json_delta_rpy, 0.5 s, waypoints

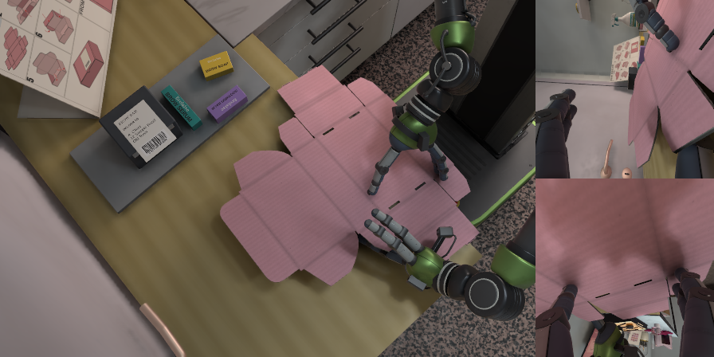R 412 78 902, 36 41 -84, -90 39 -19, 126, tips 0 -75 145, 12 75 146, -12 74 147. L 554 111 971, 26 -96 5, 6 -3 -100, 126, tips 0 75 146, 12 -74 147, -12 -74 147. Base. Camera 773 222 1996, -13 -29 -95, -76 65 -9

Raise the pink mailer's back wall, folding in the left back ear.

{"right": {"position": {"x": 8.1, "y": 1.7, "z": 4.0}, "rotation": {"roll": 3.1, "pitch": 21.7, "yaw": 1.2}, "thumb": {"thumb_x": 0.0, "thumb_y": -0.1, "thumb_z": 0.1}, "index": {"index_x": 0.0, "index_y": -1.3, "index_z": 0.4}, "middle": {"middle_x": 0.0, "middle_y": -0.1, "middle_z": 0.0}}, "left": {"position": {"x": 0.0, "y": 0.1, "z": -0.5}, "rotation": {"roll": -0.1, "pitch": 0.1, "yaw": -0.1}, "grip": 0.96, "thumb": {"thumb_x": 0.0, "thumb_y": 0.7, "thumb_z": 0.4}}, "base": {"forward": 0.2, "left": -0.1, "turn_left": 0.0}}
